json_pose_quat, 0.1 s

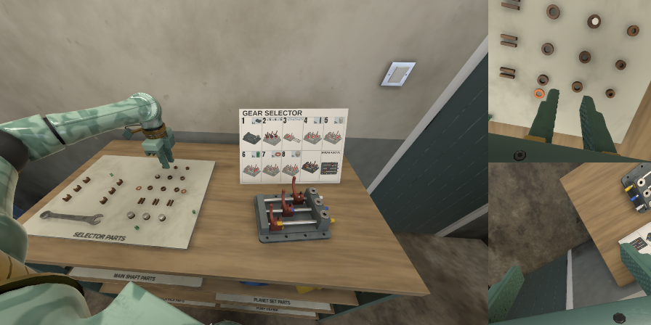R 516 -368 481, 0 0 -100, 0 100 0, 110. L 460 461 120, -1 -1 -100, 96 26 -1, 25. Base. Camera 137 31 524, 70 27 -66, 36 -93 0
{"right": {"position": [0.516, -0.368, 0.481], "rotation": [0.001, 0.000, -1.000, -0.001], "gripper": 0.110}, "left": {"position": [0.460, 0.461, 0.120], "rotation": [0.001, 0.606, 0.795, -0.006], "gripper": 0.025}, "base": [0.000, 0.000, 0.000]}

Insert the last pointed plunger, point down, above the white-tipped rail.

{"left": {"position": [0.455, 0.514, 0.117], "rotation": [0.003, 0.603, 0.798, -0.003]}}
